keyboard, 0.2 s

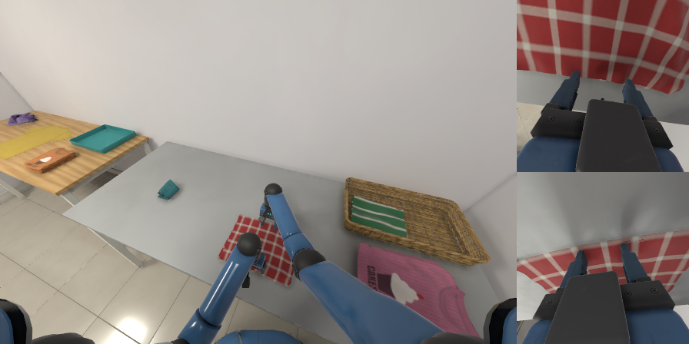R 55 785 472, -5 99 -13, 94 0 -35, 60. L -23 760 269, 2 100 7, 94 0 -34, 76. Base. Head 0 42. Camera 1601, 0 67 74, 100 0 0

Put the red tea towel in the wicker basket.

L> f6
